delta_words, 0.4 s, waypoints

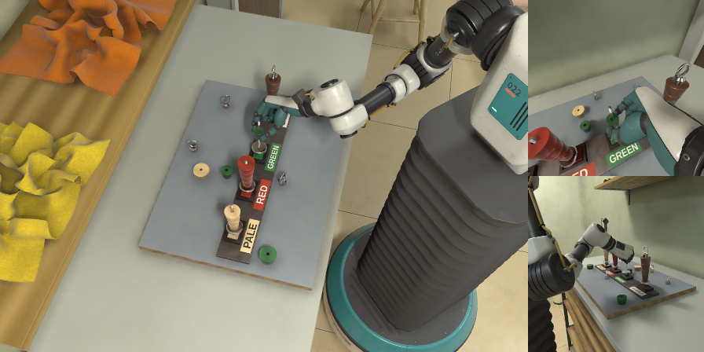R -11 1029 751, -54 74 -40, -59 1 80, 10, tips 15 28 124, 15 62 125, 6 45 63, -10 43 56, -22 42 51. Base. Camera 1162, 0 86 52, 100 0 0

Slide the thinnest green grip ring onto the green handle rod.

R down 45 near 1 tipaway 0 open 2t500498500i500502500m500500500r500500500l501499500 B500500500
